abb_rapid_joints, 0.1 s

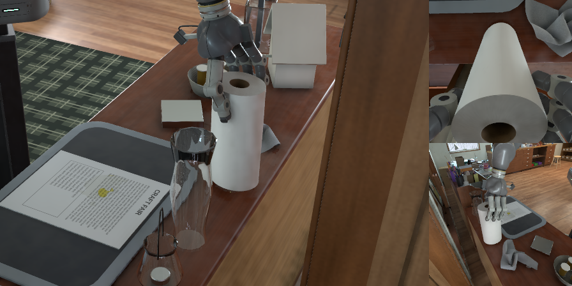R joints -38 41 4 85 -14 41 -99, 589 474 211, 22 22 -95, -66 75 2, 84, tips 0 -56 176, 30 46 178, 0 52 178, -30 45 178. Torso joints 839. Camera 1683 -25 916, -76 32 -56, 35 93 5
MoveAbsJ [-38.5,40.6,4.3,85.5,-13.5,41.5,-98.5], vmax, fine, tool0;
g_MoveTo 84.4;
Set_thumb [0.0,-56.1,175.7];
Set_index [30.3,45.6,177.6];
Set_middle [0.0,51.6,178.1];
Set_ring [-30.3,45.2,178.1];
Set_torso [839.3];

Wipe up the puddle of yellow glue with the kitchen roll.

MoveAbsJ [-38.7,41.6,3.9,86.2,-12.5,38.8,-98.1], vmax, fine, tool0;
g_MoveTo 69.5;
Set_thumb [0.0,-29.1,172.3];
Set_index [30.3,30.0,175.2];
Set_middle [0.0,38.3,177.2];
Set_ring [-30.3,30.9,176.1];
